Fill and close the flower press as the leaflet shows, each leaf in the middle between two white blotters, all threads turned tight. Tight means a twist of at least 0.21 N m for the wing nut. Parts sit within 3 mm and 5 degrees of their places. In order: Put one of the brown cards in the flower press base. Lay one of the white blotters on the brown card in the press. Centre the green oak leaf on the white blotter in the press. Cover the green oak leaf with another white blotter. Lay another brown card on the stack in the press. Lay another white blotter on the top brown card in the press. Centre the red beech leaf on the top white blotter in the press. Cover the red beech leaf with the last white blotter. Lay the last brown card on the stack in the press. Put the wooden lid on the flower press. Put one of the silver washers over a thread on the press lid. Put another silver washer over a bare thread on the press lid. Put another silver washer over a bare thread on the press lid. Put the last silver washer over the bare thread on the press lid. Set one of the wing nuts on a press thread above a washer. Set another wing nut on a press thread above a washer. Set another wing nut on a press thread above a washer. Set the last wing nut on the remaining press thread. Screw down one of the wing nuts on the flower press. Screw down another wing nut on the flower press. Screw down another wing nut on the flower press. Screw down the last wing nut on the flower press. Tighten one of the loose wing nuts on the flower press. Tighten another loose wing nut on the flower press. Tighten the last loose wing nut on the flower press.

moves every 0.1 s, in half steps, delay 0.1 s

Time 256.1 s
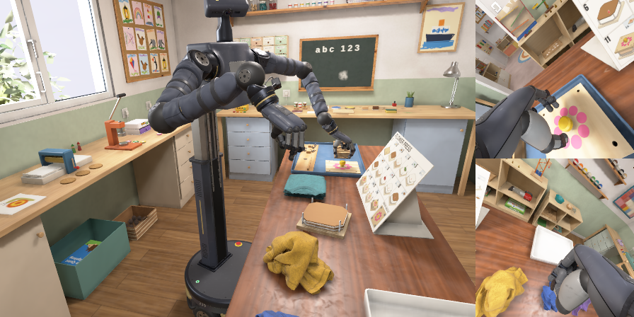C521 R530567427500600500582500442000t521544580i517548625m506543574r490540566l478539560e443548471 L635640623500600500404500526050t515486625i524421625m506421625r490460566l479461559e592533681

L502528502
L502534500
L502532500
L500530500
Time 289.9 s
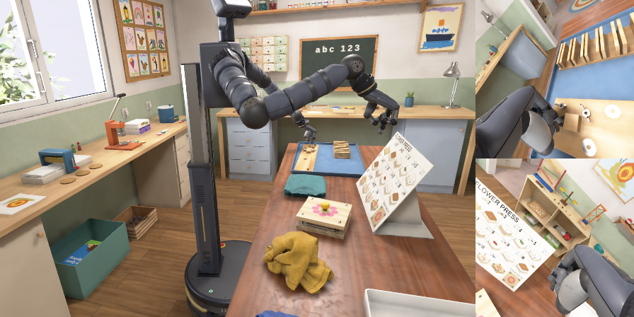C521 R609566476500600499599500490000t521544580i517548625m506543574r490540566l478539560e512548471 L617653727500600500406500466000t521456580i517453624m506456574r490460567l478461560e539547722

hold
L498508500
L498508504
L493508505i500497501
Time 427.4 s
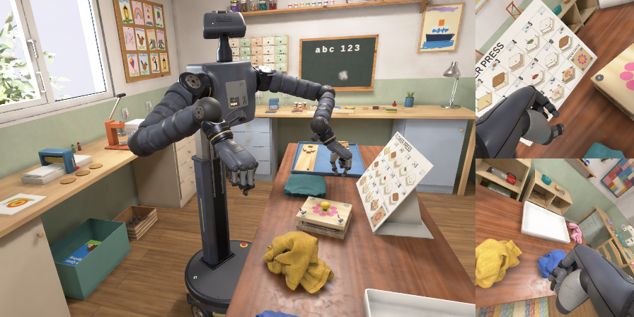C521 R505587421500600500572500431000t521544580i517548625m506543574r490540566l478539560e422569478 L604628542500600501415500553004t515467624i516439626m507456574r490460566l478461560e609560627

B500500574
L502502502 B500500578
B500500581
B500500582
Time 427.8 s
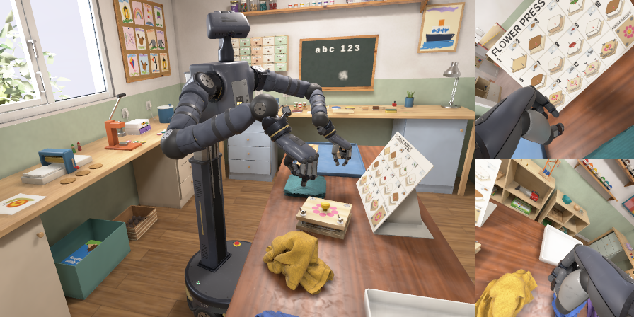C521 R545587432500600500586500449000t521544580i517548625m506543574r490540566l478539560e450569469 L614628572500600500406499533004t515467624i516439626m507456574r490460566l478461560e600560655

B500500583
B500500582
B500500580
R515506495 B500500577
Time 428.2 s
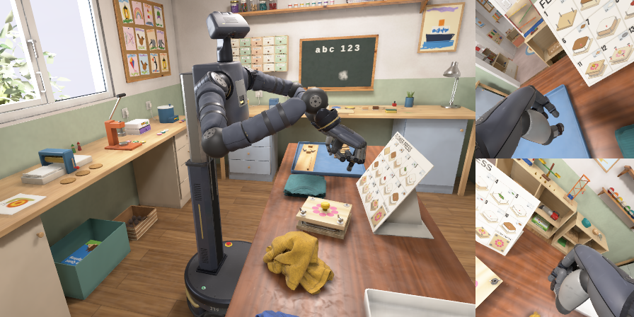C521 R581585454500600499596499471000t521544580i517548625m506543574r490540566l478539560e484569467 L616628607500600500400500509004t515467624i516439626m507456574r490460566l478461560e583560683

B500500573
B500500567
B501500562
B501500555
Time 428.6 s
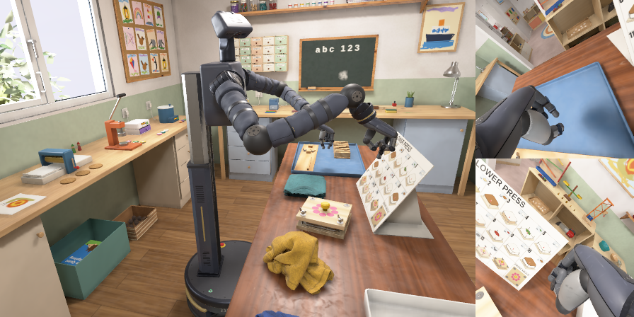C521 R614587479499600500600501492000t521544580i517548625m506543574r490540566l478539560e513569472 L615629636499600500401499488004t515467624i516439626m507456574r490460566l478461560e563560704

R484496498 L488498501 B500500546
B499500537
B499500528
R504506496 B500500519
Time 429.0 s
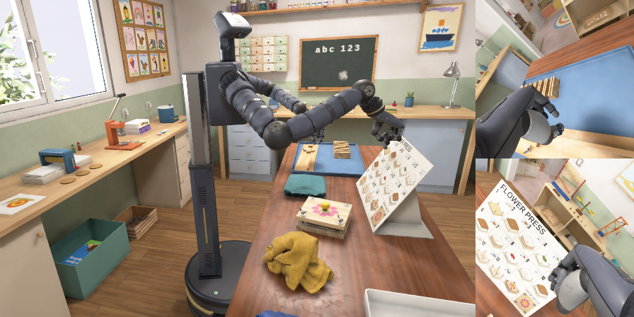C521 R626586498500600499600500505000t521544580i517548625m506543574r490540566l478539560e530569477 L607628654500600500403500475004t515467624i516439626m507456574r490460566l478461560e547560716

R504506496 L504504496 B500500509
R500502496 L502502496
hold
hold
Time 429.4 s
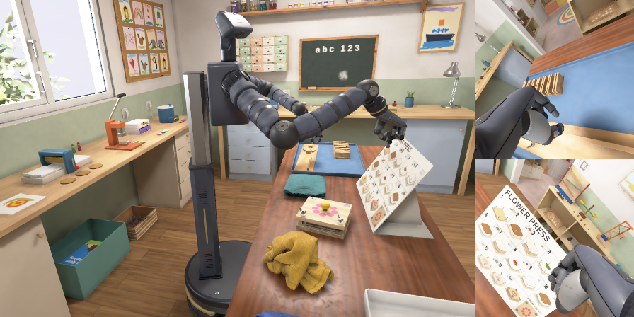C521 R630587501500600499600500507000t521544580i517548625m506543574r490540566l478539560e534568479 L606629656499600500404499473004t515467624i516439626m507456574r490460566l478461560e543560718

hold
hold
hold
hold
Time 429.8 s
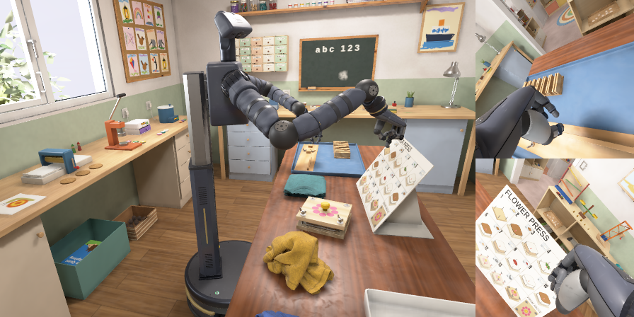C521 R630586501500600499600500507000t521544580i517548625m506543574r490540566l478539560e534568479 L606628656499600500404499473004t515467624i516439626m507456574r490460566l478461560e543560718

hold
L495504526500496500500
L493508556500492500500
L487512587500488500500
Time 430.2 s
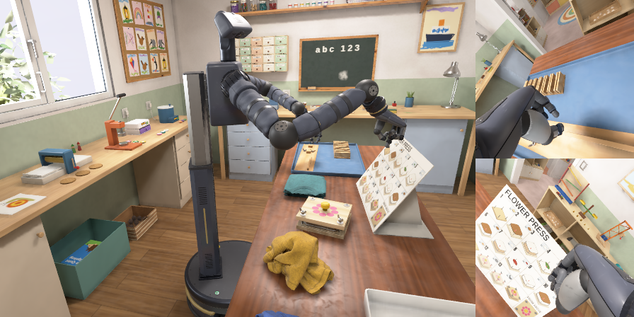C521 R629587501500600499600500507000t521544580i517548625m506543574r490540566l478539560e534568479 L606629660499600500404500471004t515467624i516439626m507456574r490460566l478461560e542560719

L484514605500486500500e441480548
L481514613500484500500e437474548
L483514611500484498500e438476542
L484522605500484500500
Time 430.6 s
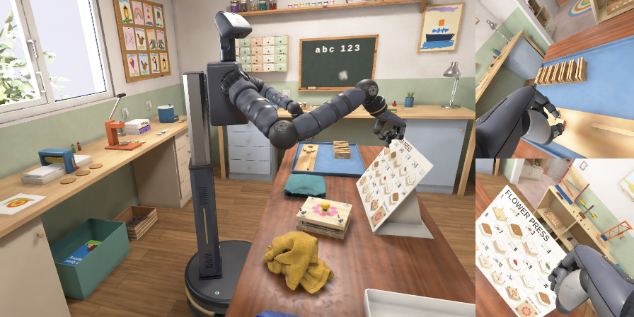C521 R629586501500600499600500507000t521544580i517548625m506543574r490540566l478539560e534568479 L602631682500600500408500461004t515467624i516439626m507456574r490460566l478461560e531556728

L485530595500486500500
L489542569500490500500
L494552544500494500500
L498552522
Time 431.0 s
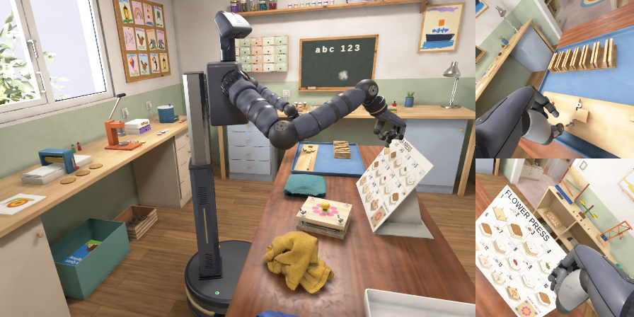C521 R629586501500600499600500507000t521544580i517548625m506543574r490540566l478539560e534568479 L600638699500600500412500453004t515467624i516439626m507456574r490460566l478461560e521555733

L499542508
L500524502
L500510500
hold
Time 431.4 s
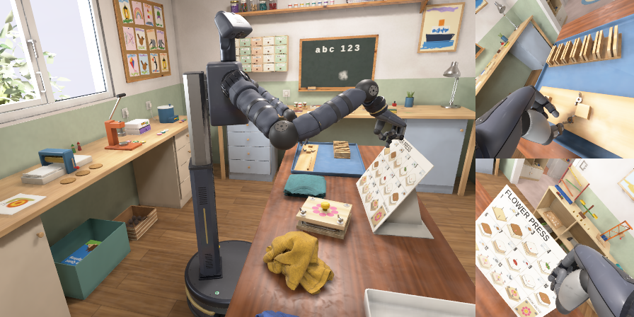C521 R629586501500600499600500507000t521544580i517548625m506543574r490540566l478539560e534568479 L599645702500600500412500453004t515467624i516439626m507456574r490460566l478461560e521558733

hold
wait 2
L500502498
L500502496500498500500
hold
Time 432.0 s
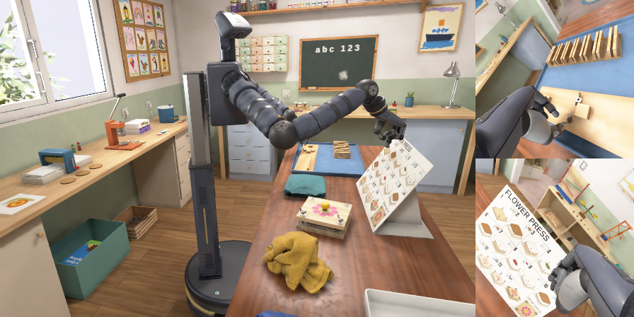C521 R629586501500600499600500507000t521544580i517548625m506543574r490540566l478539560e534568479 L599645701500600500412500452004t515467624i516439626m507456574r490460566l478461560e521558732

hold
hold
L500512502
L500522504500502500500
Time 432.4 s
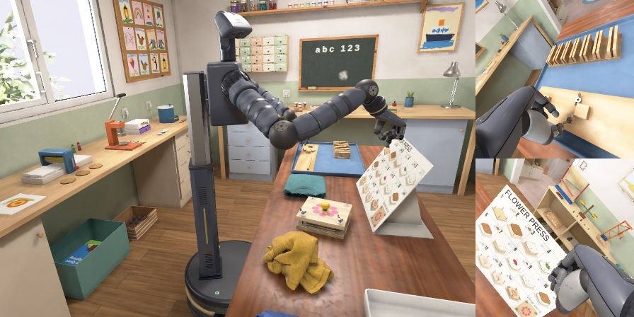C521 R629586501500600499600500507000t521544580i517548625m506543574r490540566l478539560e534568479 L599645701500600500412500452004t515467624i516439626m507456574r490460566l478461560e521558732

L500528504
L500528502e509504495
L500524500
L502516500
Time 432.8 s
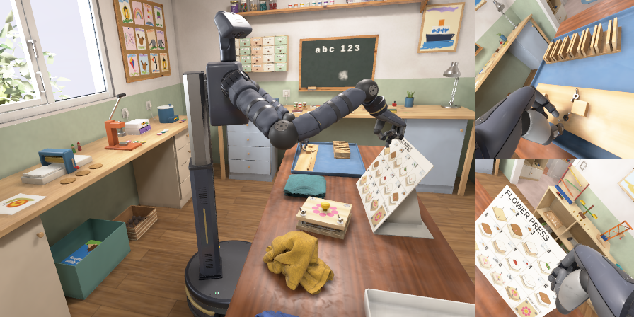C521 R629586501500600499600500507000t521544580i517548625m506543574r490540566l478539560e534568479 L599651702500600500412500453004t515467624i516439626m507456574r490460566l478461560e522560731

L500510498
hold
L500502500
Lt500496500i500504500
Lt500495500i500505500
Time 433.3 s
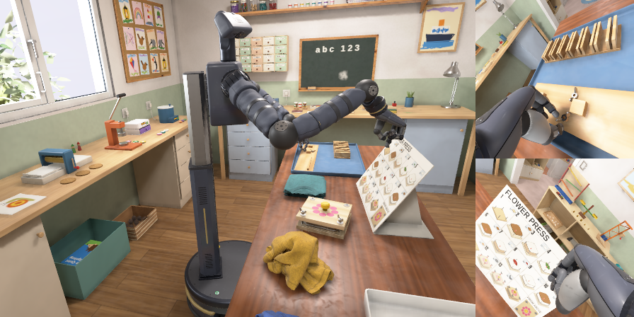C521 R629586501500600499600500507000t521544580i517548625m506543574r490540566l478539560e534568479 L599652702500600500412500453004t515467624i516440626m507456574r490460566l478461560e523561731

Lt500495500i500505500
Lt500495500i501506500
Lt500496500i501505500
hold
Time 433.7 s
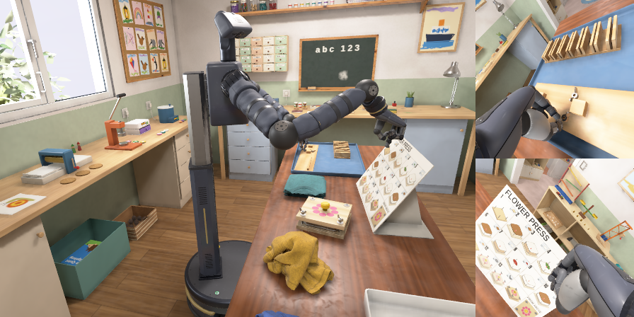C521 R629586501500600499600500507000t521544580i517548625m506543574r490540566l478539560e534568479 L599652702500600500412500453000t515461625i516445626m507456574r490460566l478461560e523561731

Lt501496498i501506498
Lt501491496i501510496m500500497r500499498l501500498
Lt501488495i502512495r500500497
Lm500500497r500500497l501500497
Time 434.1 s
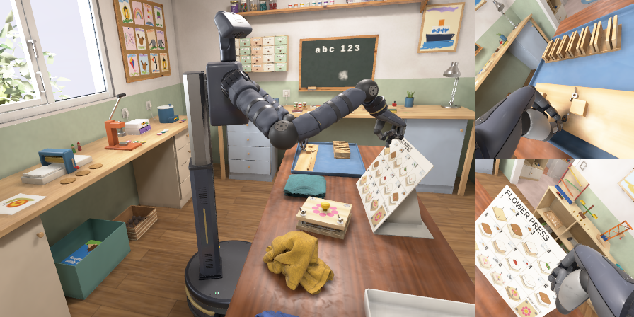C521 R629586501500600499600500507000t521544580i517548625m506543574r490540566l478539560e534568479 L599652702500600500412500453000t515461624i516447626m507456572r490459565l479461558e523561731

Lm500500497r500500497
Lm500500497r500500497l501500497
Lm500500497r500500497
L500496500
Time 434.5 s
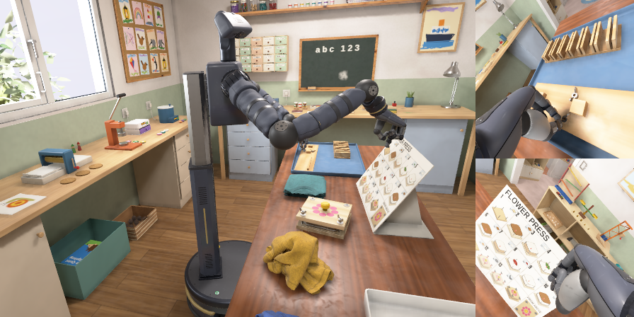C521 R629586501500600499600500507000t521544580i517548625m506543574r490540566l478539560e534568479 L599652702500600500412500453000t515460624i517447626m507456569r490460561l479461555e523561731

L500490500m500500497r500499497l500500498
L500486500
L500486498t502489497m500500497l500499498
L502482500m500500497r499499498
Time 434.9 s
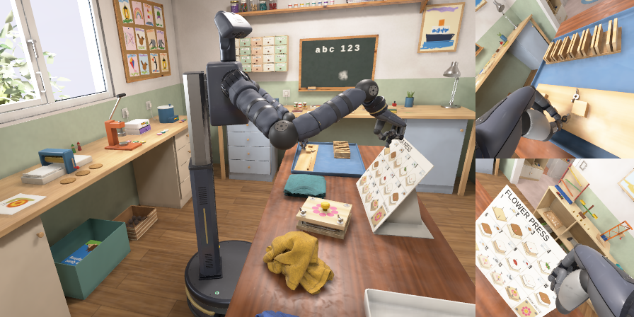C521 R629586501500600499600500507000t521544580i517548625m506543574r490540566l478539560e534568479 L599650702500600500412500453000t515460624i517447626m507456565r491459558l479461553e522560731

L502476500
L500464500
L500454500m500499500r500498499l500499499
L500458498
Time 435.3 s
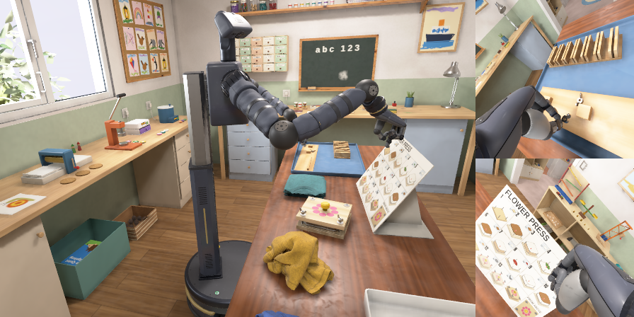C521 R629586501500600499600500507000t521544580i517548625m506543574r490540566l478539560e534568479 L599643702500600500412500453000t515460624i517447626m507456563r490458557l479460552e521557733

L500470500
L500486500
hold
hold
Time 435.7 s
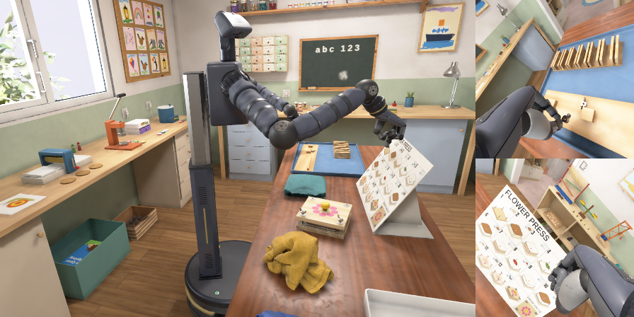C521 R629586501500600499600500507000t521544580i517548625m506543574r490540566l478539560e534568479 L599637702500600500412500453000t515460624i517447626m507455563r490457556l478459551e519555734

hold
L500484498
L500468498
L500464500
L498474500
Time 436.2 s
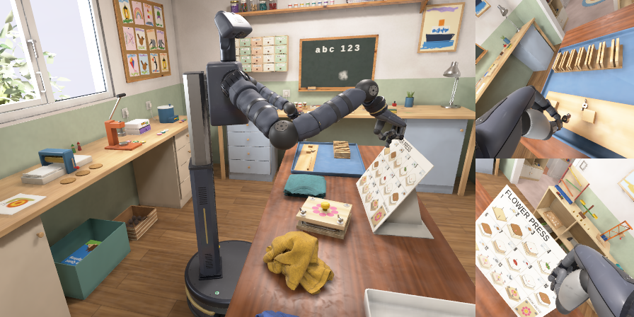C521 R629586501500600499600500507000t521544580i517548625m506543574r490540566l478539560e534568479 L600634702500600500412500453000t515460624i517447626m507455563r490457556l478459551e518553735

L500486500
hold
hold
hold
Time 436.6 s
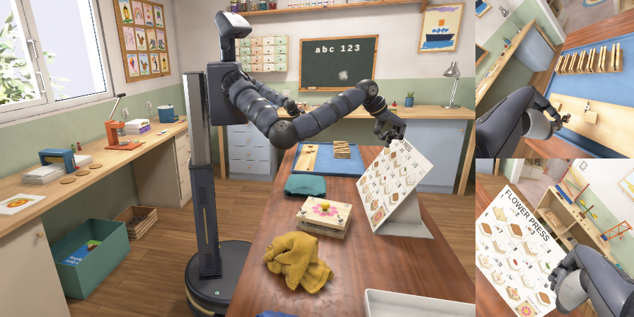C521 R629586501500600499600500507000t521544580i517548625m506543574r490540566l478539560e534568479 L599630702500600500412500453000t515460624i517447626m507455563r490457556l478459551e517552735

Lt503489496l500499500 B500500498
B500500492
B500500482
B500500471
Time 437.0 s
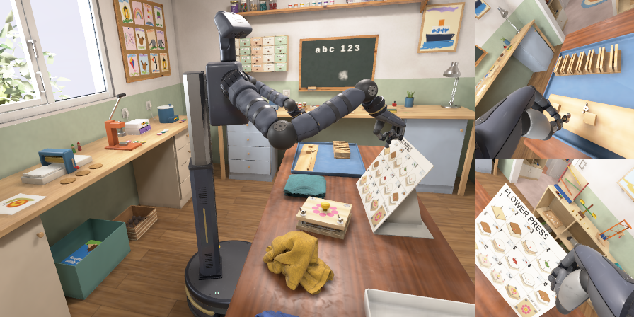C521 R628586499500600499600500506000t521544580i517548625m506543574r490540566l478539560e533568478 L601630700500600500411500454000t516460624i517447626m507455563r490457556l478458551e518552735

R499504494 L502500496 B500500462
B500500453
B500500446
L500502498 B500500439
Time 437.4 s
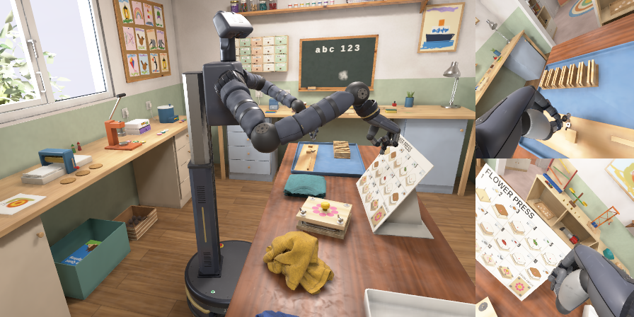C521 R614586481500600499600500494000t521544580i517548625m506543574r490540566l478539560e519568473 L612630684500600500406500465000t516460624i517447626m507455563r490457556l478458551e532552730

R498502498 L500502498 B500500433
B500500427
B500500423
L517510496 B500500420
